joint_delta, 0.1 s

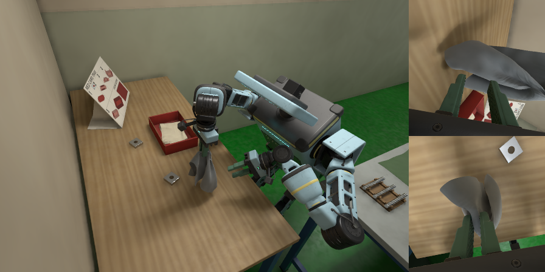R joints 151 -2 -86 43 106 -111 56, 591 -12 1060, 0 -1 -100, -12 -99 1, 11. L joints 116 42 -64 139 -129 76 -31, 487 60 961, 68 -50 -54, 44 -31 84, 33. Torso joints 269. Base. Camera 993 531 1688, -46 -62 -63, -83 55 6

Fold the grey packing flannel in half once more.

R503495499481497495485495 L470492515497483504579500 B500500500
